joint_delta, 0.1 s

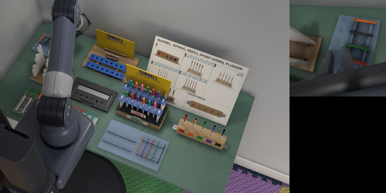R joints -18 69 72 48 58 48, 489 291 54, -29 57 -77, 89 45 0, 20. Torso joints 572. Base. Camera -488 -543 1689, 48 17 -86, 41 -91 4

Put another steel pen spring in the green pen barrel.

R492504500506493500500 B500500500
